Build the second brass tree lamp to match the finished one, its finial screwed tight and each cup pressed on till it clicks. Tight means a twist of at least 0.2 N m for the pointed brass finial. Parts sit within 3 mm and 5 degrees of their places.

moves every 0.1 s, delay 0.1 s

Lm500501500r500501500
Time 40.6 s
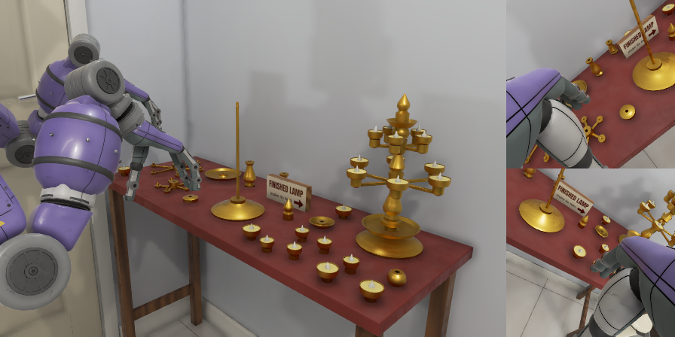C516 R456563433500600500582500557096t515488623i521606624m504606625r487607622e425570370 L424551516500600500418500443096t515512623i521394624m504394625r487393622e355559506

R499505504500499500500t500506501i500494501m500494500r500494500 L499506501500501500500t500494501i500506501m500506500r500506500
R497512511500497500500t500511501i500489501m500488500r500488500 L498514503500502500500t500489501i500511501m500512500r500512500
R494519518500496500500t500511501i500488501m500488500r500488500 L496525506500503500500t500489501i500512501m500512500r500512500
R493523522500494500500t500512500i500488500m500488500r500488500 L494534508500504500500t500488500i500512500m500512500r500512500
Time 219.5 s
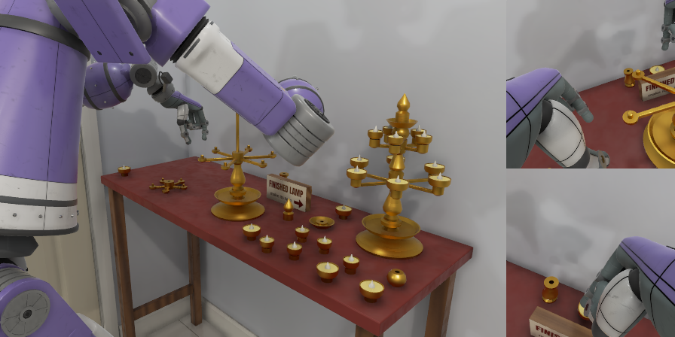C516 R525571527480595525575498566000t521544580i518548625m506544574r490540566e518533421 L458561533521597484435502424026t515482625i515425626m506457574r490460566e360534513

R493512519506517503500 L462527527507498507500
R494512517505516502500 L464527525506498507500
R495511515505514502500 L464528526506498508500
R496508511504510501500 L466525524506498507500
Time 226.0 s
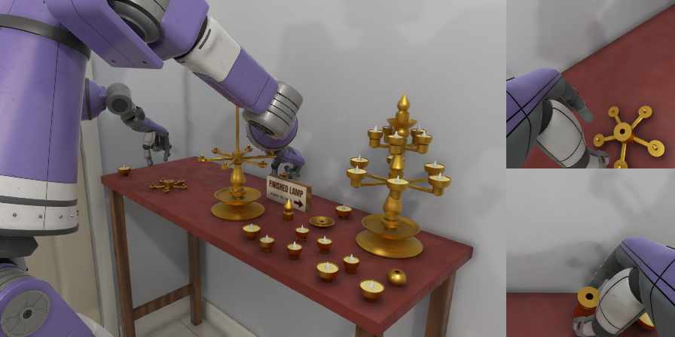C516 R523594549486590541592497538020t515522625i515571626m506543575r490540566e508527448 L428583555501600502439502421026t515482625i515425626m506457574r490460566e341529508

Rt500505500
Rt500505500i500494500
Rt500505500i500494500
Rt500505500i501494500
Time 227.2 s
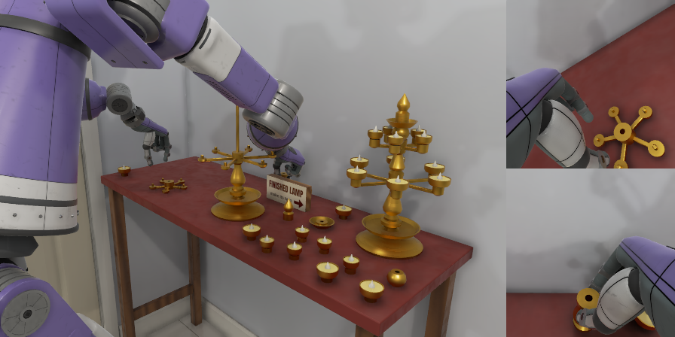C516 R523594549486590541592497538006t515531624i516561626m506544571r490540562e508527448 L428583555501600502439502421026t515482625i515425626m506457574r490460566e341529508

Ri502485495m500500497r500501497
hold
Rm500500497r500501497
hold
R500497500m500500497r500501498e503495501
R500493501
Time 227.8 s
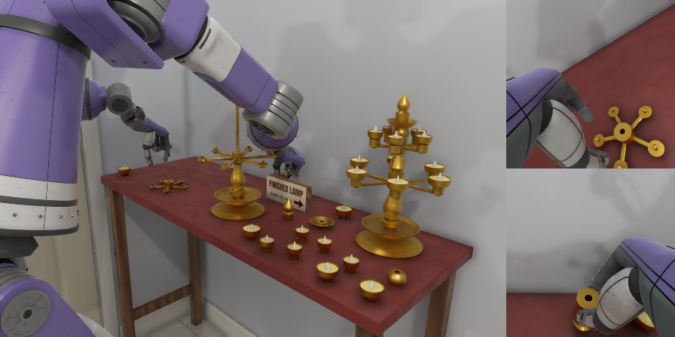C516 R523594549485590541592497538006t515531624i516561626m506544566r490541558e508527448 L428583555501600502439502421026t515482625i515425626m506457574r490460566e341529508

R501488501m500500497r500501499
R500486500
R500489499
hold
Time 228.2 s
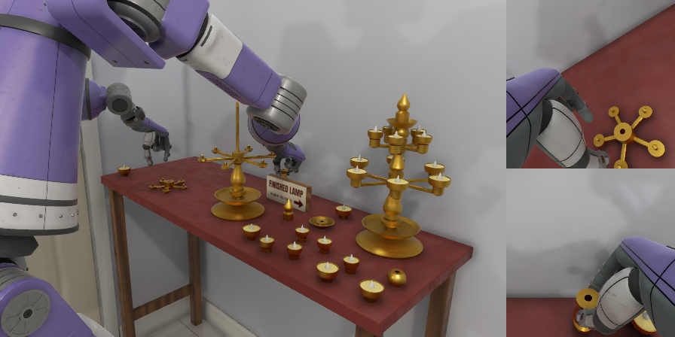C516 R523590549486590541592498538006t515531624i516561626m506544563r490542556e510525448 L428583555501600502439502421026t515482625i515425626m506457574r490460566e341529508

hold
hold
R497490497500497500500
R493479492500493500500
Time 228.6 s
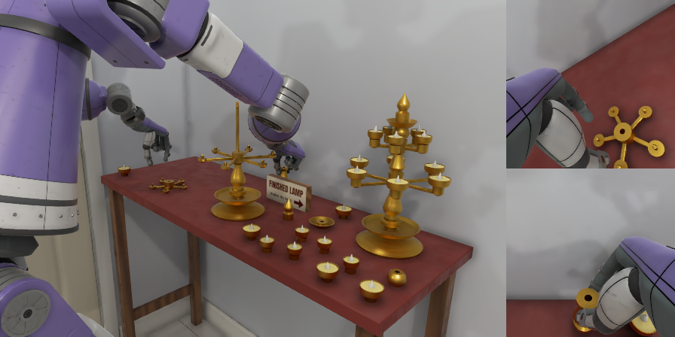C516 R523589549485590541592498538006t515531624i516561626m507544563r490542556e511524448 L428583555501600502439502421026t515482625i515425626m506457574r490460566e341529508

R491468486501490500500t504514496m500501500r500501499
R488462483501487500500e527482475
R486456482500485500500e527477475
R484455481500485500500e524476477
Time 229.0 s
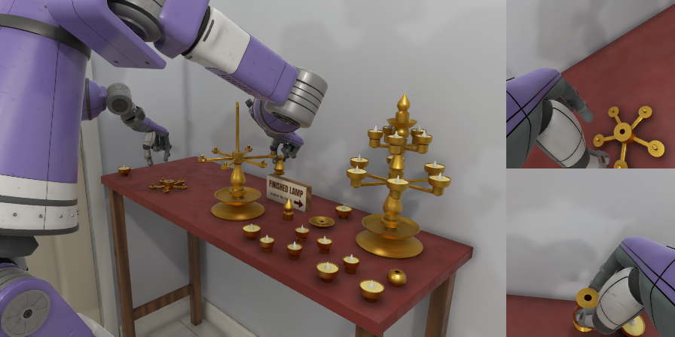C516 R519576544480590540586497550007t516531624i516561626m507545563r490543556e520520439 L428583555501600502439502421026t515482625i515425626m506457574r490460566e341529508

R484454480500485501500
R484455480500485501500
R484454481500484501500
R484454481500484501500
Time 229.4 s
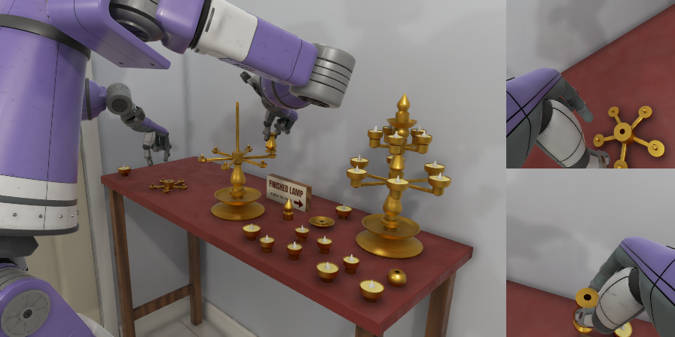C516 R512557536472590535573496568007t517531624i516560626m507545563r490543555e529510429 L428583555501600502439502421026t515482625i515425626m506457574r490460566e341529508

R484454480500484501500t501514496e513473482
R484455480500485501500e511473483
R483454479500485501500e508476484
R482456479500484501500e507478484
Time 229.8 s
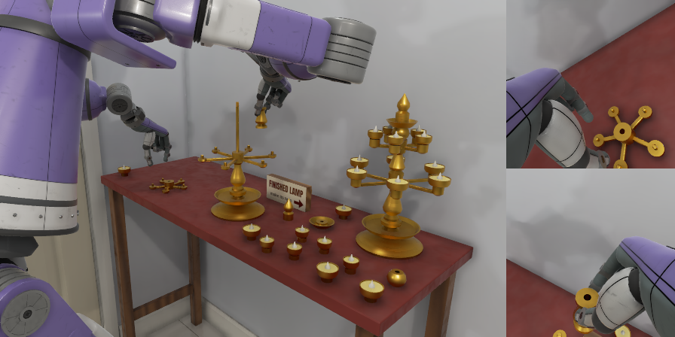C516 R505538527465589528556496583006t516531624i516560626m507545563r490543555e534499422 L428583555501600502439502421026t515482625i515425626m506457574r490460566e341529508

R481458478500484501500
R480460477500484501500
R480471476501485501500
R481484477500486501500
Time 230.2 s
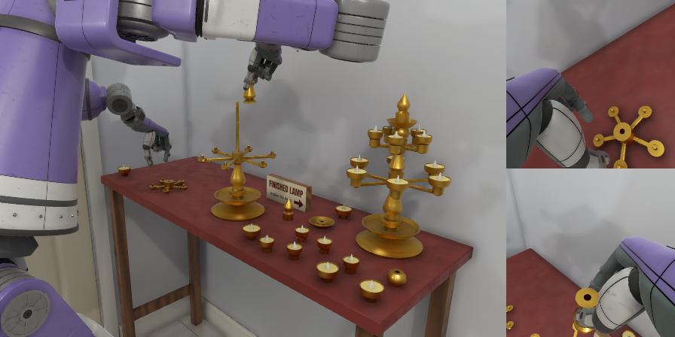C516 R495519516458589519533496594006t516531624i516560626m507545563r490543555e537490414 L428582555501600502439502421026t515482625i515425626m506457574r490460566e341529508

R486496484500490501500
R493503492500495501500
R497504497
hold
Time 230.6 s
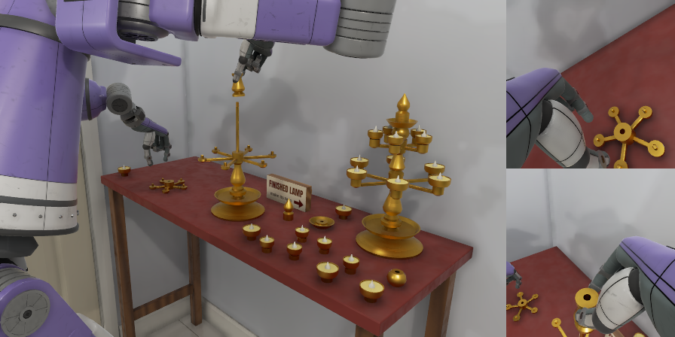C516 R490517509456589514522496597006t516531624i516560626m507545563r490543555e537490411 L428583555501600502439502421026t515482625i515425626m506457574r490460566e341529508

hold
hold
R501500500502499502500
R502501499503500505500
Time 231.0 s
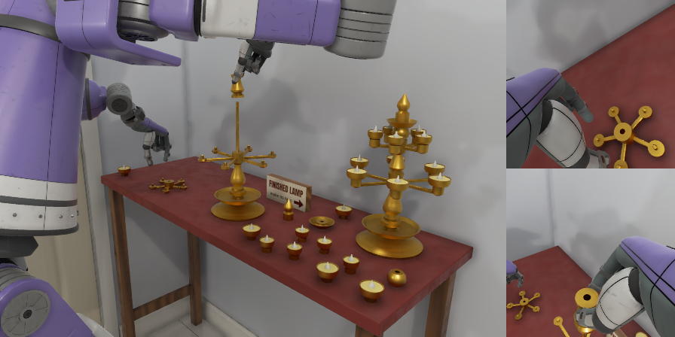C516 R490518509455588514522496598006t516531624i516560626m507545563r490543555e537490411 L428583555501600502439502421026t515482625i515425626m506457574r490460566e341529508

R502502499502500504500
R501501500
hold
hold
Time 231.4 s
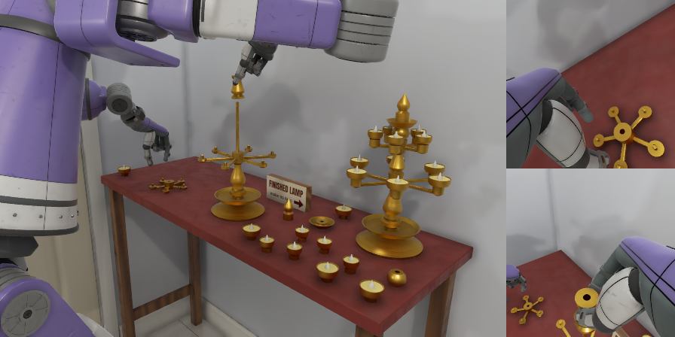C516 R491518509451586516522494597006t516531624i516560626m507545563r490543555e537492409 L428583555501600502439502421026t515482625i515425626m506457574r490460566e341529508

hold
R500502499501500501500
R500505499501500502500
R501506500
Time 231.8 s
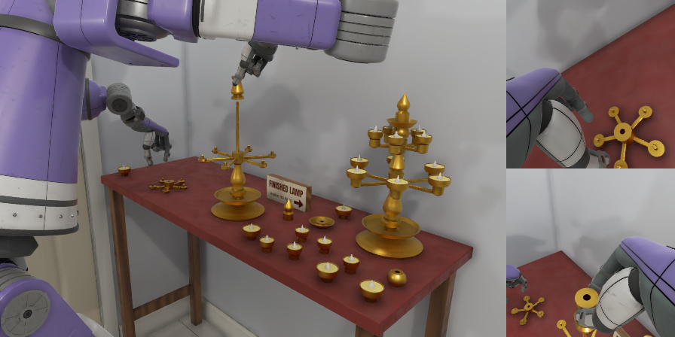C516 R490519509450585517522494597006t516531624i516560626m507545563r490543555e537492408 L428583555501600502439502421026t515482625i515425626m506457574r490460566e341529508

R501506500
R500507500
R500506500
R500503500
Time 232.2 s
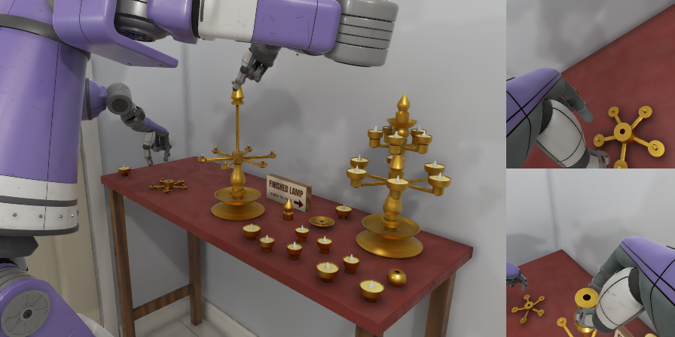C516 R490522509450585517522494597006t516531624i516560626m507545563r490543555e537493408 L428583555501600502439502421026t515482625i515425626m506457574r490460566e341529508

hold
hold
hold
R500510499
R500522500
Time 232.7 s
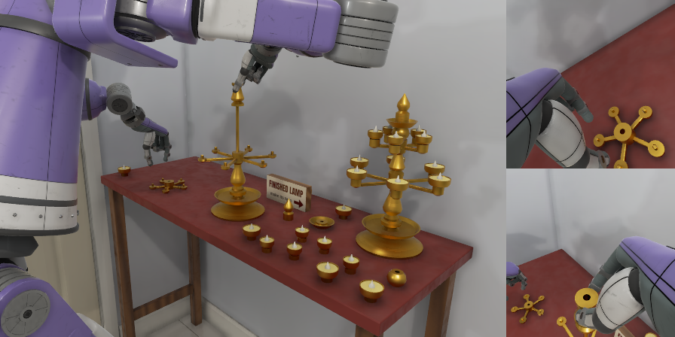C516 R490523509450585517522494597006t516531624i516560626m507545563r490543555e537494407 L428583555501600502439502421026t515482625i515425626m506457574r490460566e341529508

R500531500e499508498
R500535500
R501538500
R500540500
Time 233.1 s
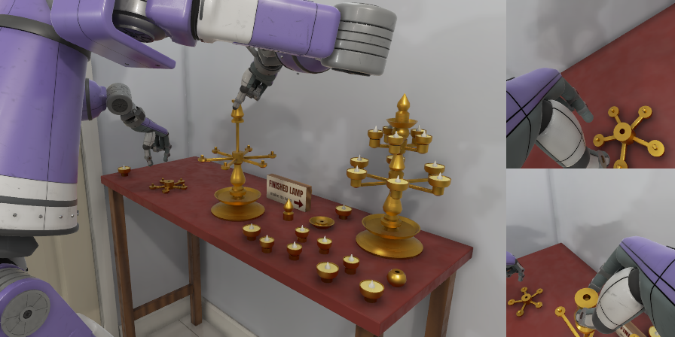C516 R490535509450585517522494597006t516531624i516560626m507545563r490543555e536497407 L428583555501600502439502421026t515482625i515425626m506457574r490460566e341529508

R500534499
R500525499
R500517500
R500512500
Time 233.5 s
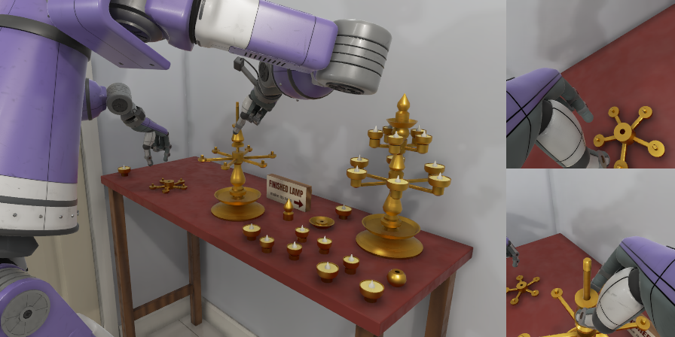C516 R490550509450585517522494597006t516531624i516560626m507545563r490543555e535503407 L428582555501600502439502421026t515482625i515425626m506457574r490460566e341529508

R500506500
hold
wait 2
Lt500503500i500495501m500500504
Lt500512501i502486501m499495522
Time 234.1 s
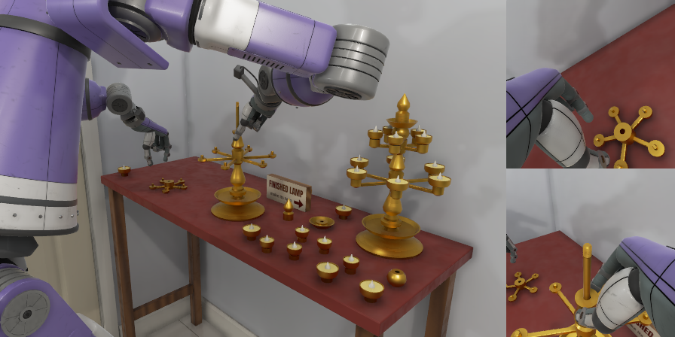C516 R491553509450585517522493597006t516531624i516560626m507545563r490543555e535505407 L428583555501600502439502421026t515482625i515425626m506457574r490460566e341529508

Lt500522500i506476500m498472544
Lt500525499i506477498m499448544
Lt500519497i506486498m500448527
Li504492498m502462508
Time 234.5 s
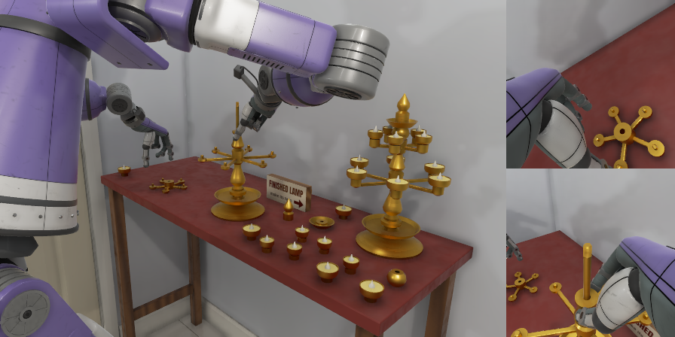C516 R491553509450585517522494597006t516532624i516560626m507545563r490543555e535505407 L428583555501600502439502421069t515502625i520402626m504433618r490460566e341529508

Lm502482501
Lt500502500m501492500
hold
hold
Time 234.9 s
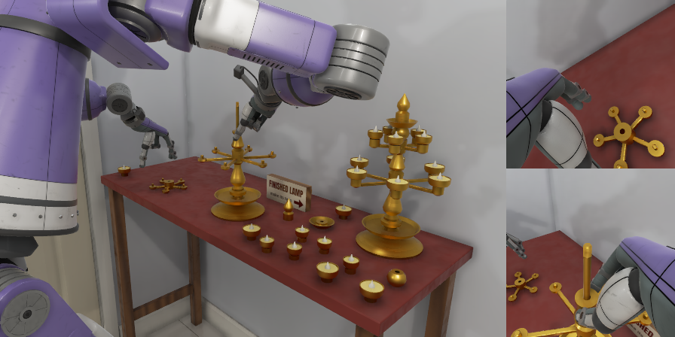C516 R491553509450585517522494597006t516532624i516560626m507545563r490543555e535505407 L428583555501600502439502421096t515512623i524394624m506395626r490460566e341529508

R500502500t501510497i501489496 L505509500t500492502i500503501m500502500e505502501
Rt500503499i500496499 L510517501t500486502i500508502m500508500
Rt500499500i500501500 L513521501t500484501i500512501m500512500
Rt500499500i500501500 L512522501t500489500i500512500m500511500
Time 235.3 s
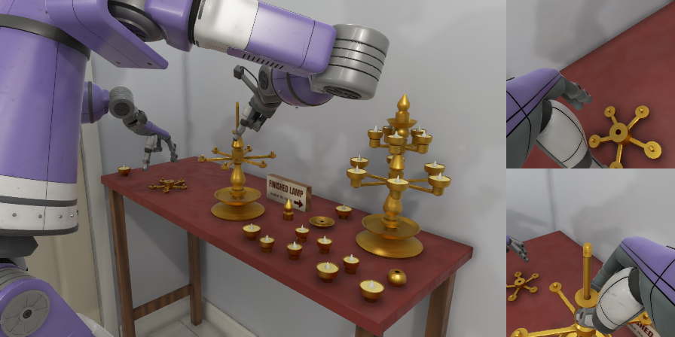C516 R491553509450585517522493597006t516531624i516560626m507545563r490543555e535505407 L430586555501600501439502421094t515506625i524397625m506397626r490460566e344530509

Rt500498500i500502500 L511522500t500491500i500510500m500512500
R500499500t500498500i500502500 L510521500t500489500i500510500m500512500
R505493499t500494500i500507500m500500502r500499502 L506519500t500487500i500512500m500512500
R512486498t499489500i500512499m500500504r500499505 L502516500i500510500m500512500
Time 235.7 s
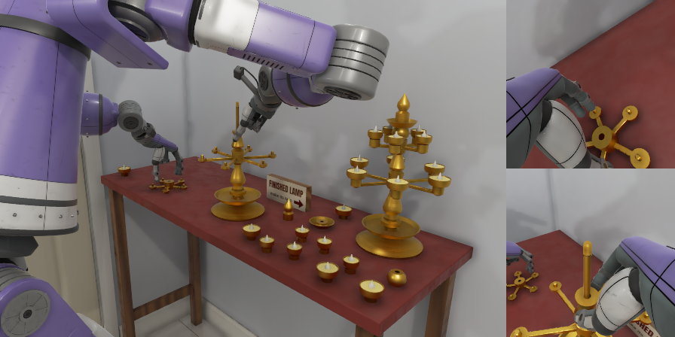C516 R491553509450585517522494597010t516529624i516563626m507545563r490543555e535505407 L435596556501600501439502421064t515491625i524412626m506412626r490460566e350535507

R521484496t499489500i499512499m500499504r500499505 L500509500t500498500i500505500m500505500
R526485495t499493500m500498508r500499505 Lt500498500i500505500m500505500
R523488496m500499507r500499505 Lt500497499i500503499m500502499
R516491498m500500506r500499504 Lt501485497i499508499m500508498r500500498
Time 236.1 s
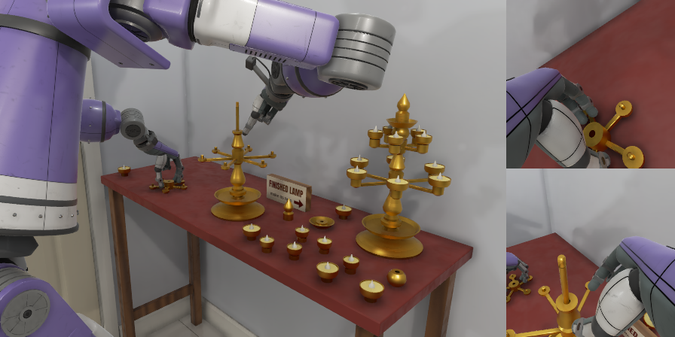C516 R499547507450585517522494597027t515518624i515576625m507544568r490542561e536501403 L435600556501600501439502421047t515483625i524422626m506422626r490460566e351537506

R509496499r500499504 Lt500499500i500502500m500501500r500501500
Lt500503501i500500501r500500501
R500500500 Lr500500501
Li500499500
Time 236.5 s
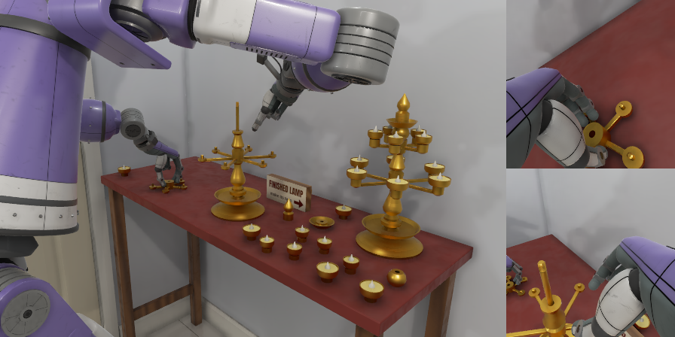C516 R503545507450585517522494597028t515517624i515577625m507544574r490541566e536499402 L435600556501600502439502421037t515478624i523426625m506426625r490460566e351537506

Lt500497500i500504500m500503500
Lt500494500i500506500m500505500
Lt500494500i500506500m500505500
Lt500494500i500507500m500505500
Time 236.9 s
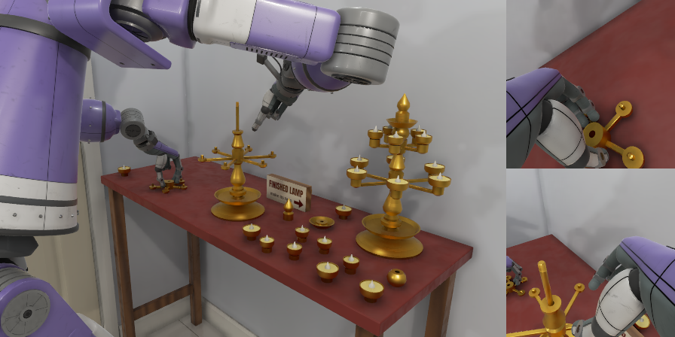C516 R503545507450585517522494597028t515517624i515577625m507544574r490541566e536499402 L435600556501600502439502421032t515476625i523430626m506429625r490460566e351537506

Lt500495500i500507500m500505500
Lt500495500i500506500m500505500
Lt500500499i500502500m500505500
Li500501499m500505500
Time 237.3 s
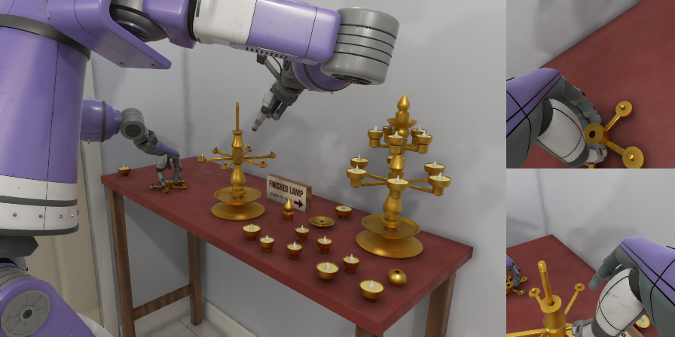C516 R503545507450585517522494597028t515517624i515577625m507544574r490541566e536499402 L435600556501600502439502421024t515473625i524435626m506434625r490460566e351537506

Lt500493498i499506498m500502499
Lt501482496i499511497m500505497r500500498
Lt502478494i499512497m500506496r500500497
Lm500507497r500500497
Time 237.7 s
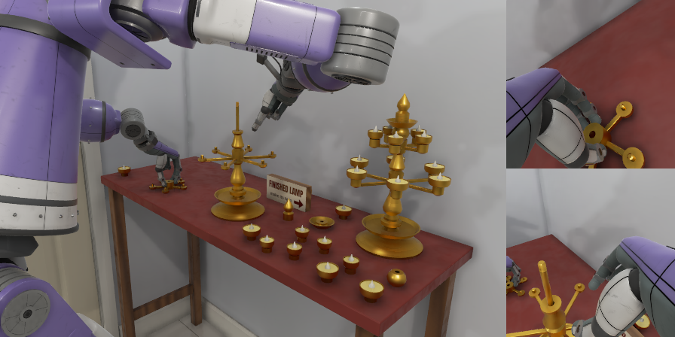C516 R503545507450585517522494597028t515517624i515577625m507544574r490541566e536499402 L435600556501600502439502421022t515473624i524436626m506436625r490460565e351537506

Lr500500497
Lt502480494i497512496r500500497
Lm500508497r500500497
Lt503479494i497513496r500500497
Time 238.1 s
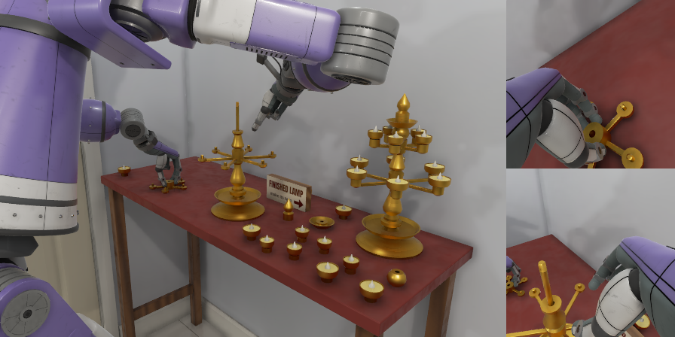C516 R503545507450585517522494597028t515517624i515577625m507544574r490541566e536499402 L435600556501600502439502421021t515472624i525436626m506436625r490460561e351537506

Lr500499497
Lt503478493
Lt503477493r500499498
L500497500i498514496r500499498
